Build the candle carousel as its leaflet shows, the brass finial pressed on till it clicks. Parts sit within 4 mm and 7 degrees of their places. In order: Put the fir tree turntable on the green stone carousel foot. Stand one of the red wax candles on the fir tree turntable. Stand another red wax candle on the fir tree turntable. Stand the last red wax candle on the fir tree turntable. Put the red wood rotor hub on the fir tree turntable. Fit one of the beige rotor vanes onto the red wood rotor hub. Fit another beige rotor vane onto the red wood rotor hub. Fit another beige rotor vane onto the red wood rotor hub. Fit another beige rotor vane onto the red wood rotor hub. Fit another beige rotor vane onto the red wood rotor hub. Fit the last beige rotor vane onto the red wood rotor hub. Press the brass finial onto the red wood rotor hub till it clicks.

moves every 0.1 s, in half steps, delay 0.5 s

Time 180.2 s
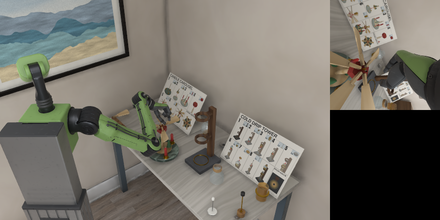C534 R489765617543586472563494577013t515527624i515566625m507543574r490540566e469757548

R419506514516466503500
R414512506514466503500
R412516500514466505500
R408524492514464505500
R405534484512464507500
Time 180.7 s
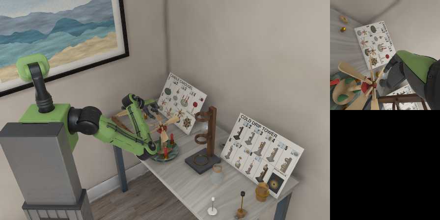C534 R471762626548588500536480591013t515527624i515566625m507543574r490540566e462764546

R413550472506468508500
R424566465500474506500
R446586460490480504500
R470598461484486501500
R494602464478492497500
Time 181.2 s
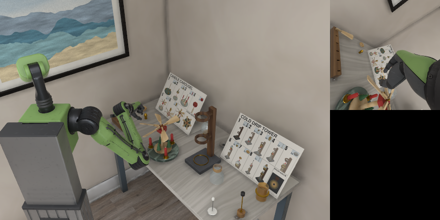C534 R448766627541588526507469595013t515527624i515566625m507543574r490540566e451774535

R513602467474496495500
R527596471472500491500
R535584474474502491500
R535564482478502491500
R532546489484502493500
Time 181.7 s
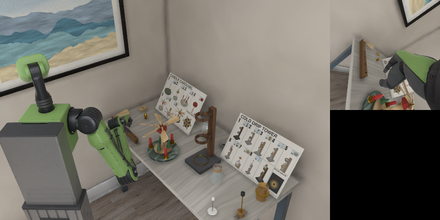C534 R434786618533591527490475596013t515527624i515566625m507543574r490540566e440779516

R520524493
R508506498498500498500
hold
hold
B500500501
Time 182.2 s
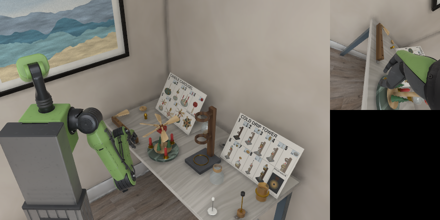C534 R442808611539592506489498599013t515527624i515566625m507543574r490540566e440778513

B504500508
B512500520
B521501535
R498502506498500500500 B528501548
R496502506 B534502559
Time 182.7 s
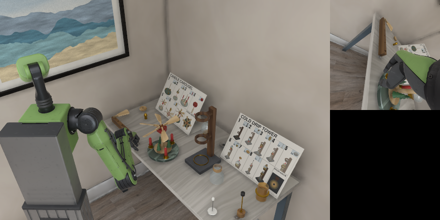C534 R444810610541591504489500599013t515527624i515566625m507543574r490540566e441777513

B539502567
B543503573
B545503575
B545503575
R498500500 B543503572
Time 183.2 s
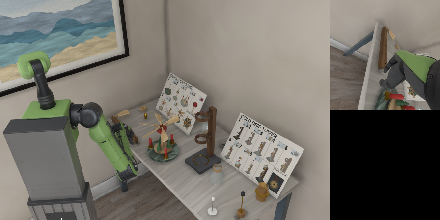C534 R430810632540591510476500597013t515527624i515566625m507543574r490540566e440778535

B540503566
B535502557
B528501545
B520501534
R504498496 B512501521
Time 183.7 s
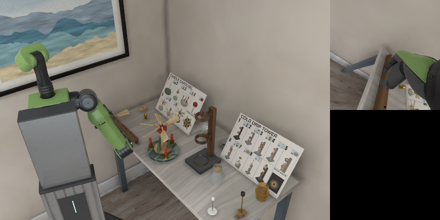C534 R394810668536591520451501587013t515527624i515566625m507543574r490540566e429778578

hold
hold
hold
hold
hold
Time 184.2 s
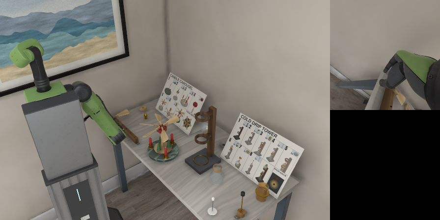C534 R369810684532591525438501578013t515527624i515566625m507543574r490540566e418778601

hold
hold
R520498509504500498500 B500500500
R543498522510500496500
R564496539512502491500
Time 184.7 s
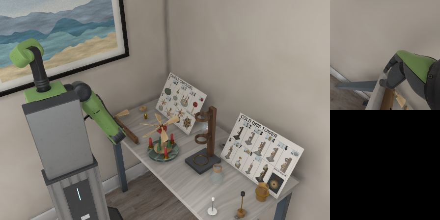C534 R369810684532591525438500578013t515527624i515566625m507543574r490540566e418778601

R573494555509504488500
R569494567509506486500
R559496571507506486500
R547504562505504488500
R534510546504502492500
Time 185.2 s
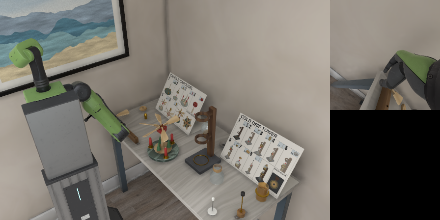C534 R377809688535589530438498579013t515527624i515566625m507543574r490540566e427772604

R521508525
hold
hold
R500498500500500500500
R500500500
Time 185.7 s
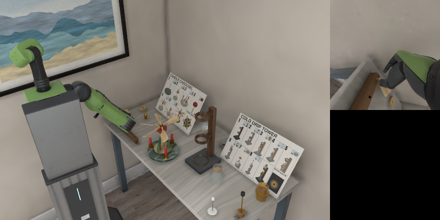C534 R392810704546582533442500581013t515527624i515566625m507543574r490540566e433766614

R504510506
R510520510
R513526511
R515526511t500503500i500496500
R512522509t500504500i500495500
R510518508i500495500
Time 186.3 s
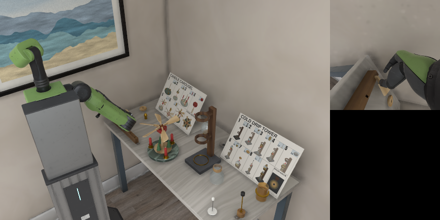C534 R393811705547582533442500581013t515527624i515566625m507543574r490540566e433766615

Rt500503500i500495500
Rt500503500i500495500
R500500500t500503500i501495500
Rt500503500i501494500
Rt500504500i501494500
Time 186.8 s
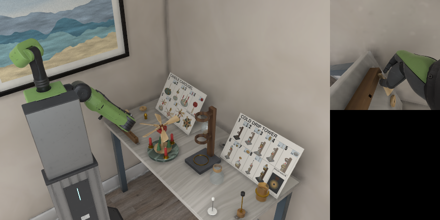C534 R396817708546582533442500581008t515530624i515563625m507543574r490540566e432767615

Ri501494499
Rt500501500i500496499
Rt501505498i501493497m500500499r500500499
Rt501506498m500500497r500500497
Rt500507498i501493498
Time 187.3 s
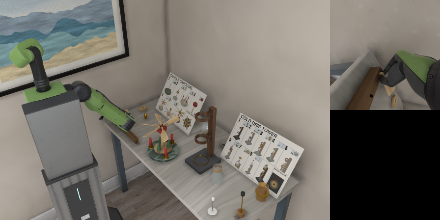C534 R397818709546582533442500581001t515534624i516557626m507543574r490540566e432767615

Rm500500497r500500497
Rm500500497r500500497
R500494500500502500500m500500497
R500484500500504500500t501506498m500500497r500500497
R500474500500506500500
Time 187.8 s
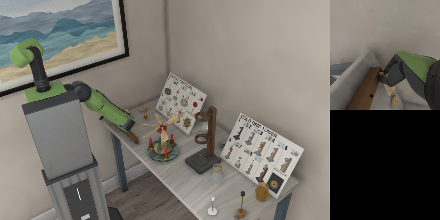C534 R397818709546582533442500581000t515535624i516554625m507543572r490540564e432767615

R498470500500508500500m500501498r500501498
R496470496500508502500
R491472488500506502500
R479474471498502504500
R464476452498496506500
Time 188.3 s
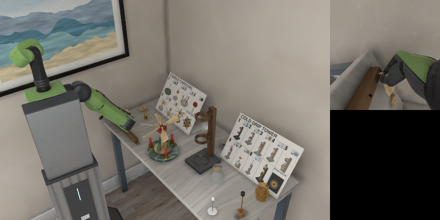C534 R397816709547582532443500582000t515535624i516554626m507543567r490540560e433766616

R449476434498488508500
R436474425498482508500
R426474423498478506500t500508498i501491497m500500499r500501499
R419474426498474504500t501509497i502490496m500500498
R411478432496472502500t501511497i502489496r500501498
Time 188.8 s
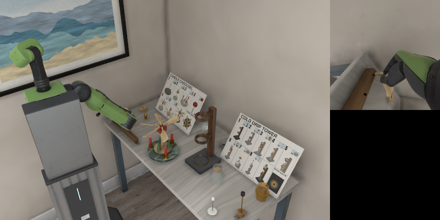C534 R393808704546584530447499585000t515535624i516554626m507544566r490541558e435765615

R405488438494474500500t501512496i502488495m500501498
R401498446492478502500t501514496i502487495
R406506454490480504500i503486494
R416510462488484507500t502512497i502488496m500500499r499501499
R435510469488490507500t502510497i502489496
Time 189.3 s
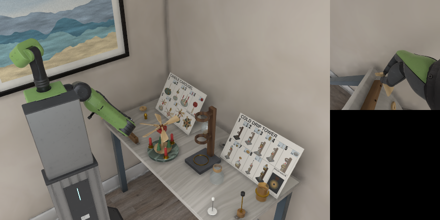C534 R375801686535586536432497573000t515535624i516553626m507544565r490542558e427773602

R457508480492494504500t502506498i500494498
R480504491m500499501r500499501
R494502496498500502500m500499502
Rr501499502
hold
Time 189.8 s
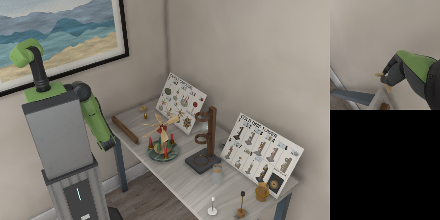C534 R352802674526590535420500560000t514536624i517553626m507545563r490543556e398784589

hold
hold
R502502500
hold
hold
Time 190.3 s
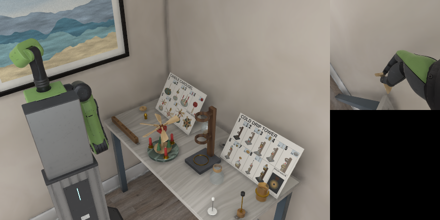C534 R348802672524591533419500559000t515535624i517554626m507544564r490542557e394785588

hold
B500500495
B500500481
Rt503507499m500500501 B500500464
B500500456
B500500461
B500500477
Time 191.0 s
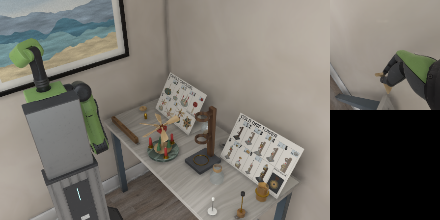C534 R348803672524591533419500559000t515535624i517554626m507544564r490542558e395785588

B497500488
B491500484
B483500468
B475501452
R504498496 B469502440
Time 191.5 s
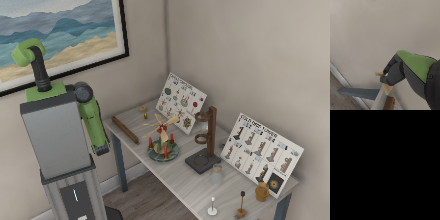C534 R362803671527591530427500568000t516535625i517554626m507544565r490542558e398785582

R502498496 B464502432
B463502430
B463502429
B465502432
R500500502500500500500 B469502441
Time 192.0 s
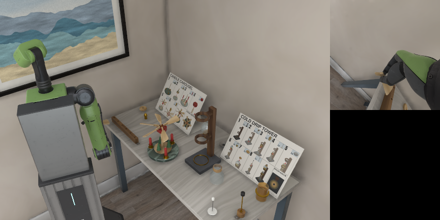C534 R377803662531591526435500576000t516535625i517554626m507544565r490542558e404785567

B475501452
B482501467
B490500482
hold
R498500504
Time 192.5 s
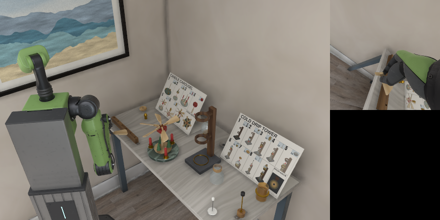C534 R407803634536591518456500590000t516535625i517554626m507544565r490542558e409784536

hold
R500500500
hold
hold
hold
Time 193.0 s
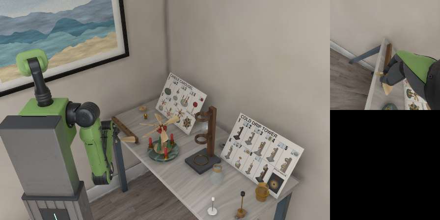C534 R415803624538591515464500593000t516535625i517554626m507544565r490542558e409785528

R507486518506498496500
R514470533512494491500
R522454547517494487500
R528442553521494485500
R537428554523496485500
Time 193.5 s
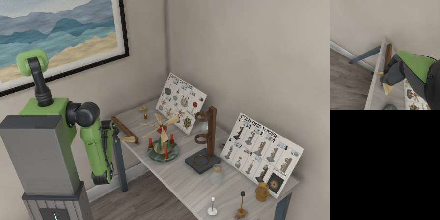C534 R415803624538591515464500593000t516535625i517554626m507544565r490542558e409785528

R542420550523500487500t500507497i500494498
R550416540522506489500
R555416529520510493500
R567420517514518497500
R576428505508526500500
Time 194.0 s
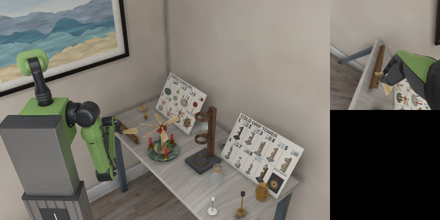C534 R420792635545584529459491591000t516535625i517554626m507544565r490542558e416785537

R582444490504532502500
R581460482500534504500t501508498i501492497m500500499
R577474476496536504500t502510498i502491497r500500499
R573484473494538504500t502511497i502489496m500501498
R571490471494538504500t501510497i501491497r499501499
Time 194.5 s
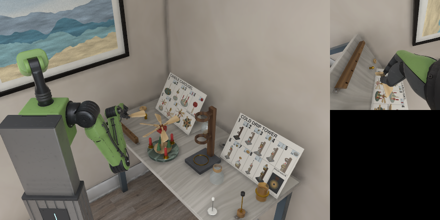C534 R435770643554576536468479592000t515535624i516554626m507544565r490542558e437778548

R571494471496538502500t501510496i501489496
R569496469496536500500t501506498i501493498
R569500467494536500500
R568502465494538498500m500499501r500499501
R568502463496538496500t501507498i501492497
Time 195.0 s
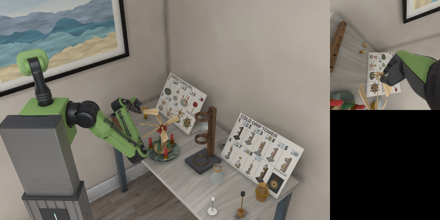C534 R455762637560579517499480598000t516536624i517554626m507545564r490542557e457766550

R572506459496536494500t501506498i501493497
R572514459496534494500i501493498m500500501
R561526467496524494500
R547536476496510494500
R527542487498494496500
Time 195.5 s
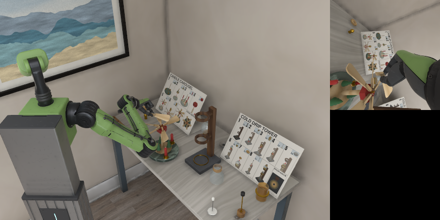C534 R473762628561579493532484593000t516536624i516554626m507545564r489543557e468754547

R510542496500484498500
R500528500
hold
hold
hold
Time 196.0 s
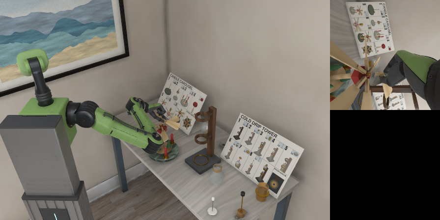C534 R489769619562576478550485585000t516535624i516554626m507544565r489542557e476744540

hold
hold
R498500500494490496500
R496502502488480493500
R496504500486478491500
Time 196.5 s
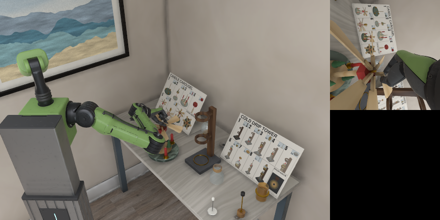C534 R490774619563576482544484588000t516535624i516554626m507544565r489542557e477743537

R496504500488478491500
R496502500492486494500
hold
hold
hold
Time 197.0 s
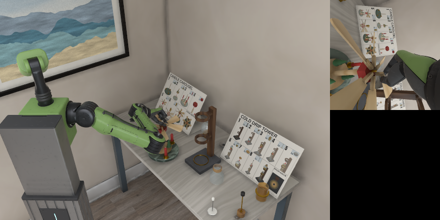C534 R489774619567572484535488593000t516535624i516554626m507544565r489542557e478740536

R500504500500498500500t500507498
R500506500500496500500
R500508500500494500500
R500508500500494500500
R500504500500496500500
